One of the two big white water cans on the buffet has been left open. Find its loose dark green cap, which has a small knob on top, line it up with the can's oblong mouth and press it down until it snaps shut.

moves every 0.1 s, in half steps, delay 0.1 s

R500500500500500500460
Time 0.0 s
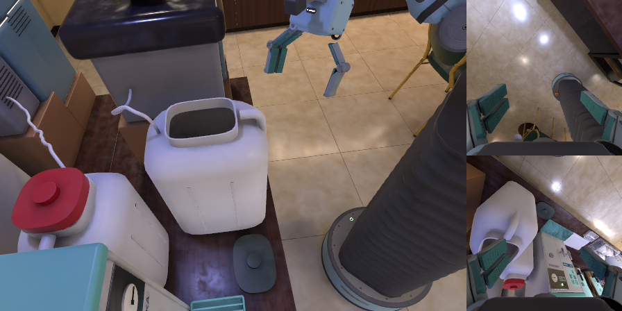C553 R521584349476590464565487425120e560545423 L646599190500600500423500564120e666553245

R500504492497502497460
R500512477492506490460
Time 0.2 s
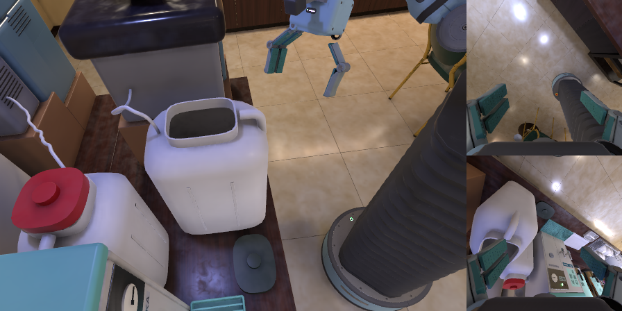C553 R521584349476590463565487425118e560545423 L646599190500600500423500564120e666553245

R500520461486512484460
R500526446481516478468
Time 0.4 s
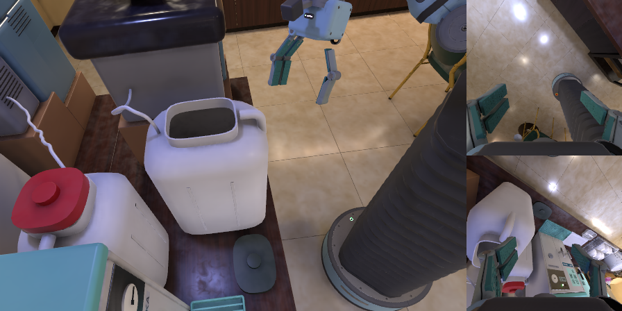C553 R521587345480589460560479423075e559543421 L646599190500600500423500564120e666553245

R500530438480520474500
R500530438478520473500
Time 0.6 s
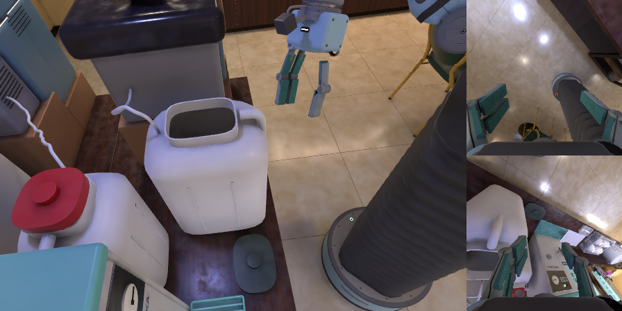C553 R521590338486588455552468421064e558540417 L646599190500600500423500564120e666553245

R502530440476520475500
R502530440476520475500
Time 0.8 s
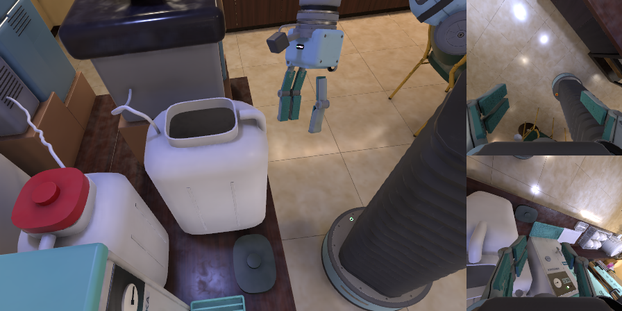C553 R521593333490586451545460420064e557539415 L646600189500600500423500564120e666553245

R501530444478520475500
R500528446477522477500
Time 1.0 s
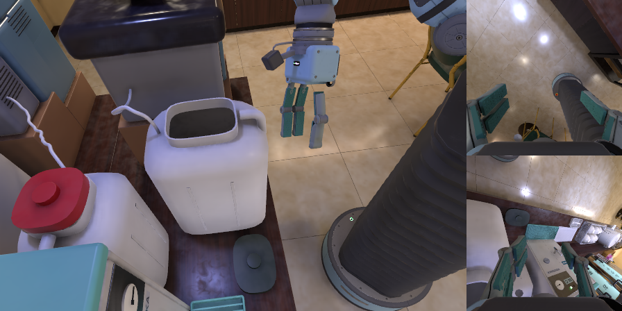C553 R521596327494583445534450421064e555538411 L646599189500600500423500564120e666553245

R501528449475522477500
R503530451475522477500
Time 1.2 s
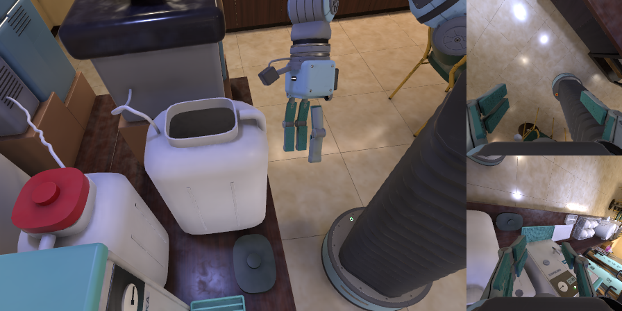C553 R522600320497578437521439423064e552538406 L646599190500600500423500564120e666553245

R504528455475522477500
R506526462475522477500
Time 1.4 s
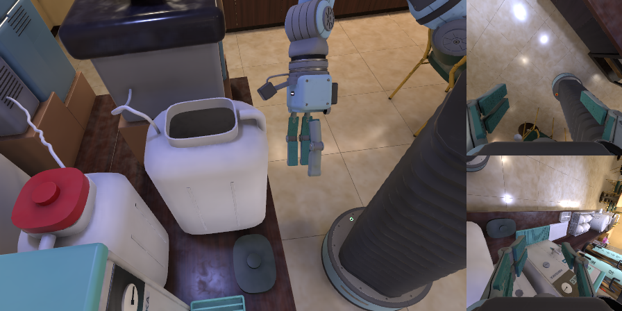C553 R522603315498573431509432427064e550540404 L646599189500600500423500564120e666553245

R506526469475524477500
R509524473477526477500
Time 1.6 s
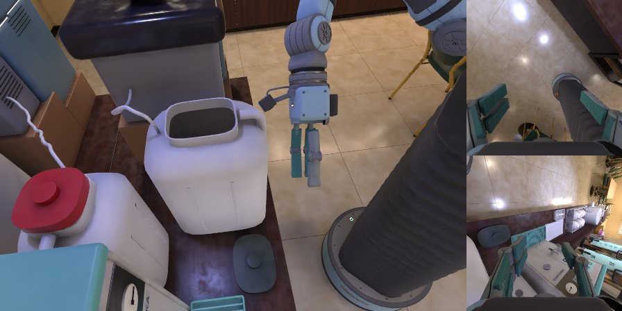C553 R522605312498568427500427432064e549541403 L646599189500600500423500564120e666553245

R510522480479526480500
R510522484479524480500
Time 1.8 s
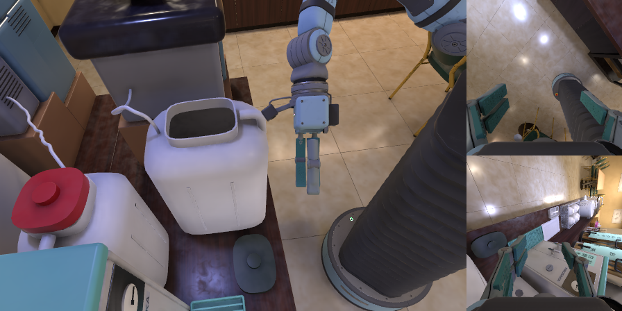C553 R523608309496562422487422438064e547544403 L646599190500600500423500564120e666553245

R509520490479526478500
R507520496481528478500
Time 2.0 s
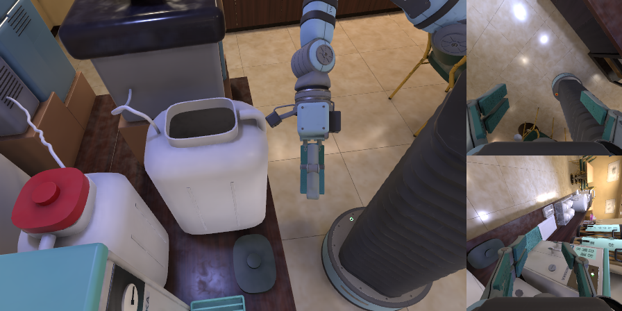C553 R524610308494557418476419446064e546547404 L646599190500600500423500564120e666553245

R508520502481528478500
R508520508482526481500
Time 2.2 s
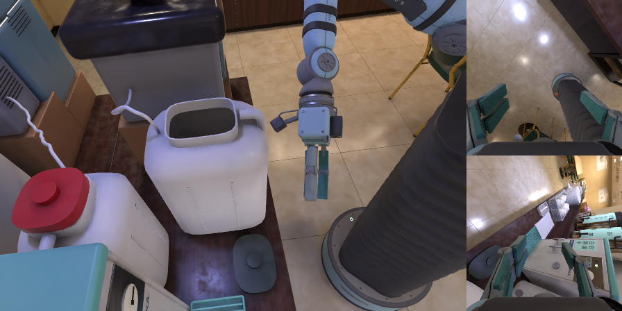C553 R525613307489551415464418455064e545552406 L646599190500600500423500564120e666553245

R507520512484528481500e500568539
R506520516485530479500
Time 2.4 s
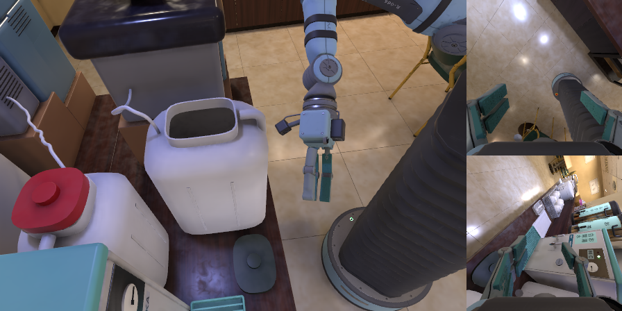C553 R526615309482546413452419468064e544562412 L646599189500600500423500564120e666552245

R504522516485530479500
R500518515484530481500
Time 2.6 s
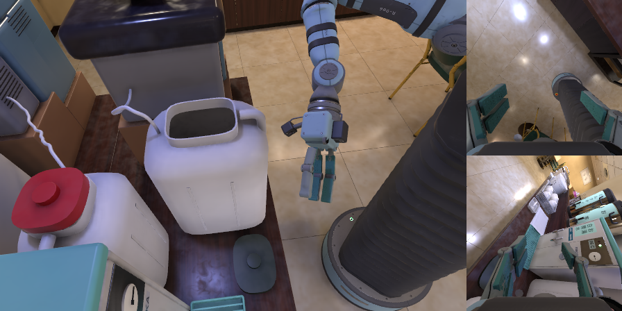C553 R526618310476542413442421479064e545571417 L646599190500600501423500564120e666553245

R498520516486530484500
R498520516486530484500e526604526
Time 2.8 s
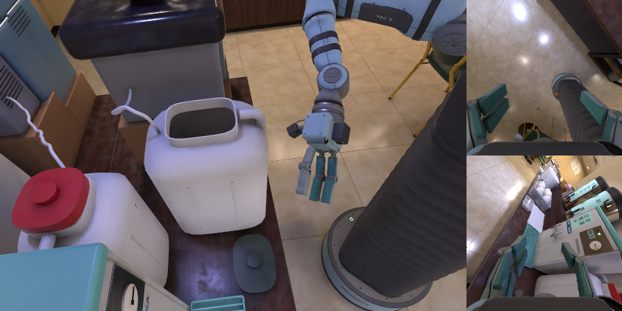C553 R526620312468539413435424490064e547580420 L646599190500600500423500564120e666553245

R496522514486530484500
R497524512486530482500
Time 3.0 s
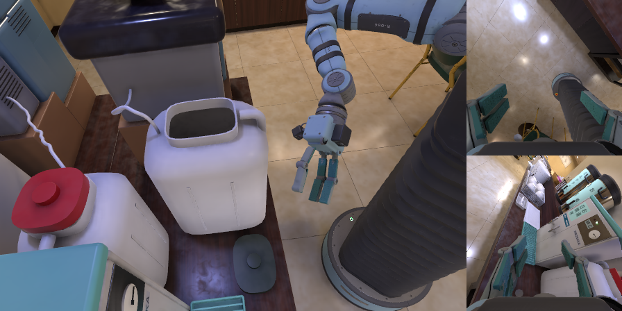C553 R526622314461536415430428502064e551594422 L646599190500600501423500564120e666553245

R495524509486530482500
R495522505486530482500
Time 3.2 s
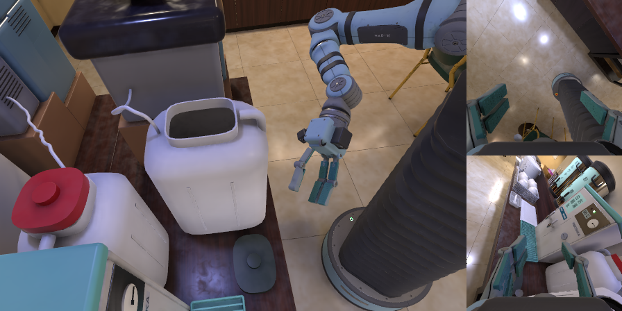C553 R525624315456535417427432511064e553600422 L646599190500600500423500564120e666553245

R493522502486532482500
R494522498487532480500
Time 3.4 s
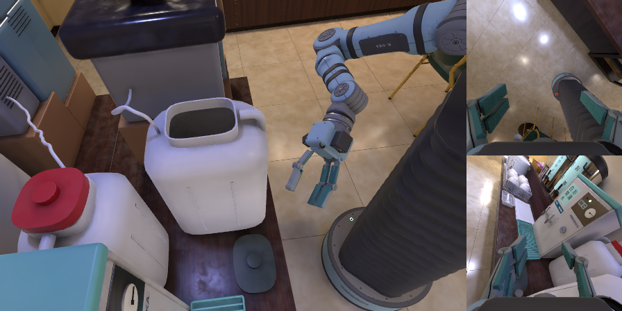C553 R524627315447534422424440525064e561618419 L646599190500600500423500564120e666553245

R493522496487532480500
R489522493487530480500
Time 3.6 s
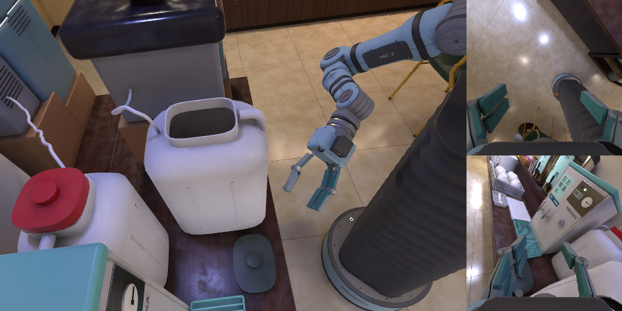C553 R523630314441534427424447537064e568629413 L646599190500600500423500564120e666553245

R488522492487530480500
R486520490489530480500
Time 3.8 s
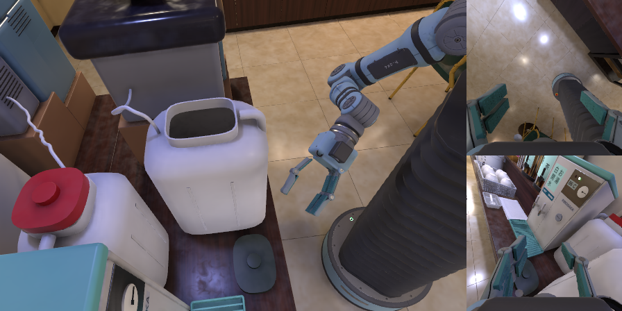C553 R522632314436536432425455548064e573637405 L646599190500600500423500564120e666553245

R484518490489532480500
R482518489491532479500
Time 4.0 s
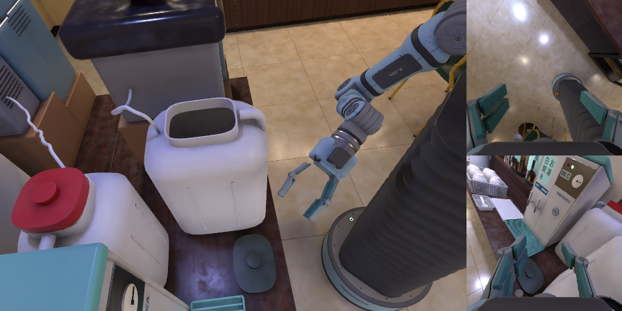C553 R520634312431538438428463558064e578643396 L646599190500600500423500564120e666553245

R480520488491532479500
R478520488491532481500
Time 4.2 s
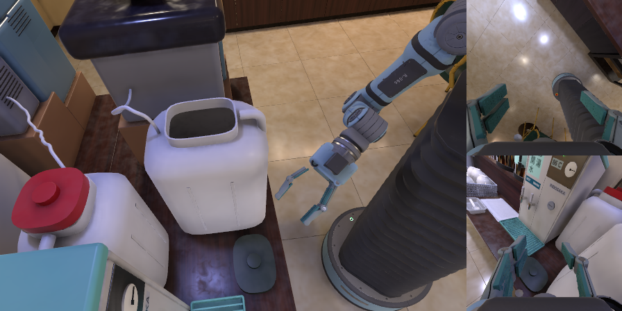C553 R519636311428541444431469565064e580645392 L646599190500600500423500564120e666553245

R486512492493524486500
R492504498498512493500
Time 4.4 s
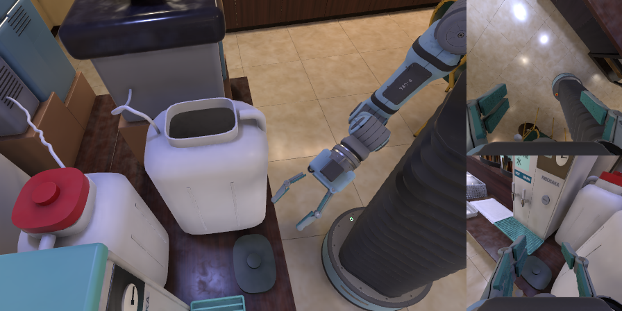C553 R517638310425544450437476574064e583647383 L646599189500600500423500564120e666553245

hold
hold
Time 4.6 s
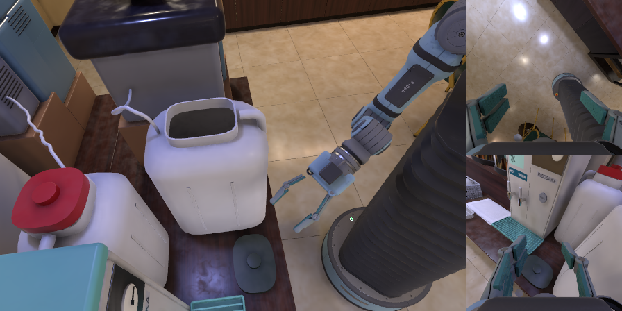C553 R516638310425545452439477576064e584648380 L646600189500600500423500564120e666553245

hold
hold
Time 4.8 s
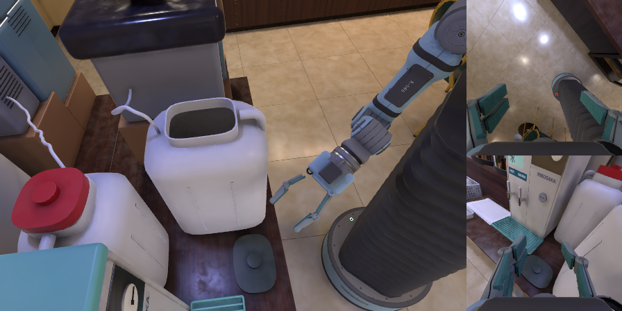C553 R516638310425545452439477576064e584648380 L646599190500600500423500564120e666553245

R491508495498514493500
R482516491494528484500
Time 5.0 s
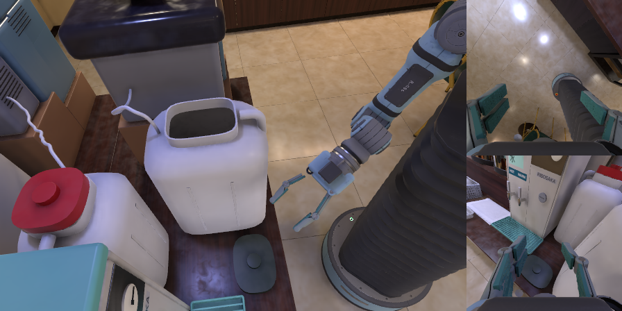C553 R515639310424546455441479578064e584648377 L646599190500600500423500564120e666553245

R478518488495532482500
R478518488495534480500
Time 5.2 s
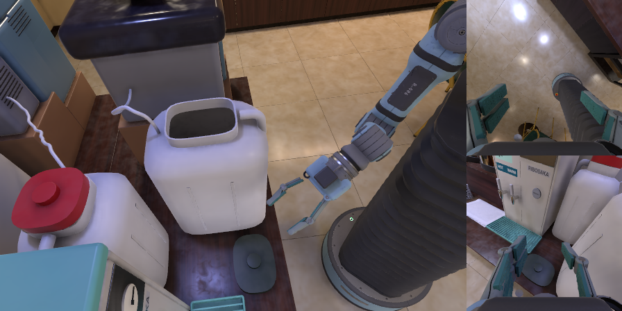C553 R513641308422551463450485585064e585648370 L646599190500600500423500564120e666553245

R480516490495534482500
R479516492495536482500
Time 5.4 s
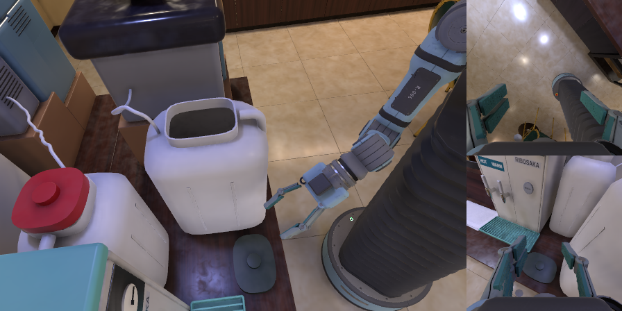C553 R511643307422555470457489590064e585647366 L646600189500600500423500564120e666553245

R479516492495536482500
R481514493496534482500
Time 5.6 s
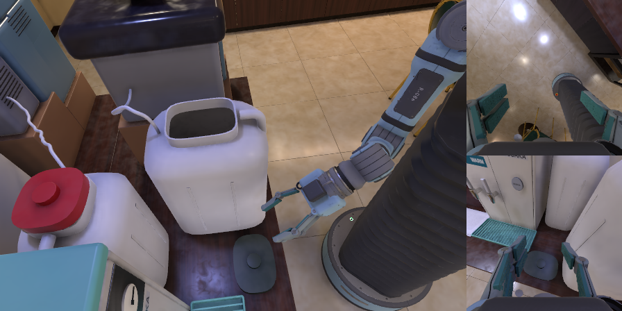C553 R508645306423561481472494596064e584644356 L646599189500600500423500564120e666553245

R481514493496534484500
R481514495496536484500
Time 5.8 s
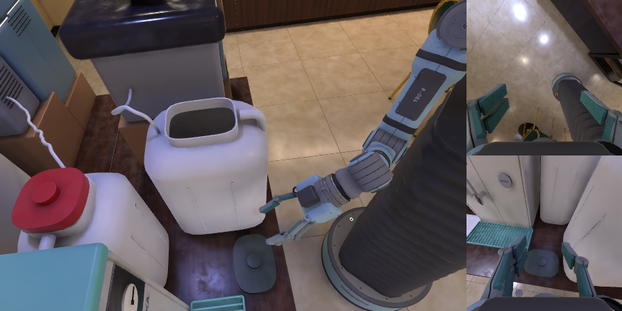C553 R507646306424564488480496598064e583643353 L646599190500600500423500564120e666552245

R481512495495536486500
R481512495495536486500
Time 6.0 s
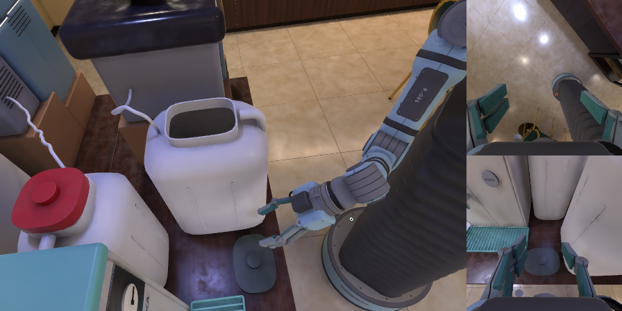C553 R504648305427569499497499600064e579638346 L646599189500600500423500564120e666553245

R480512497495536486500
R478512498495536486500
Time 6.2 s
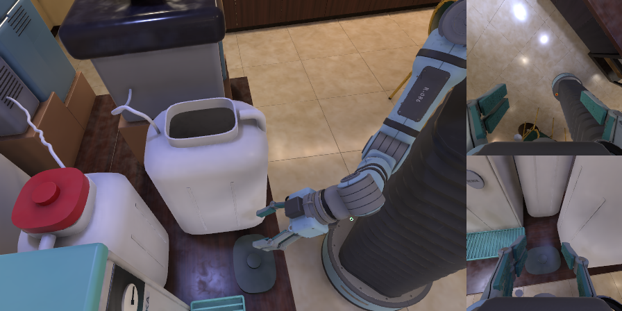C553 R502649304430572505507499600064e577636344 L646599189500600500423500564120e666553245

R477512500495536488500
R481510501495534488500
